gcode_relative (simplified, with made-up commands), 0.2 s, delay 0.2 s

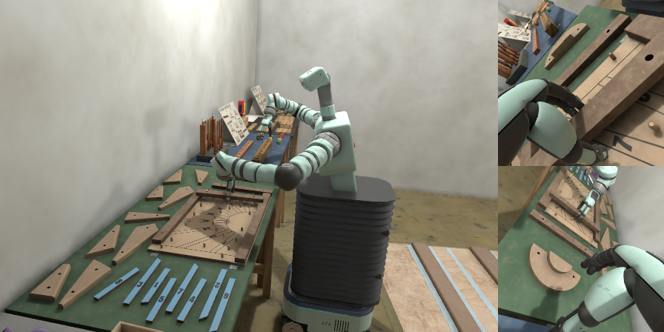R 402 -152 195, 0 0 -100, 35 94 0, 81, tips 13 -10 103, 18 89 104, 3 90 105. L 473 306 38, 0 0 -100, -6 100 0, 49, tips 13 -8 104, 17 -69 105, 3 -70 105. Base. Camera 127 1631 638, 19 -93 -32, -98 -21 4

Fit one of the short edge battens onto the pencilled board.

T2 G91 G1 X0.0 Y0.0 Z0.0 A0.0 B0.0 C0.0 S45.4
T2 M100 (thumb) -0.7 11.0 0.8
T2 M100 (index) 0.0 -8.7 0.0
T2 M100 (middle) -0.8 -3.4 0.0
